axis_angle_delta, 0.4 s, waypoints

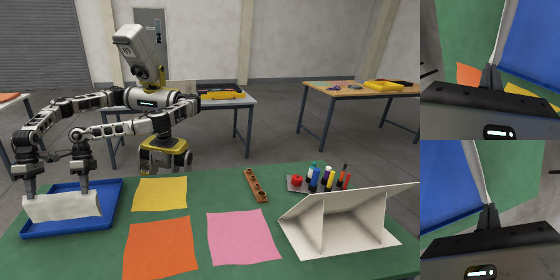R 668 -162 181, 35 18 -92, 82 42 39, 2. L 585 1 181, 34 18 -92, -82 -42 -39, 2. Base. Camera 1097 652 738, -85 -27 -44, -30 95 1

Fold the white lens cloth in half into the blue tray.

right position: -0.4 -0.2 -0.1; gripper: 0.0
left position: -0.4 -0.2 0.0; gripper: 0.0
base: 0.0 0.0 0.0
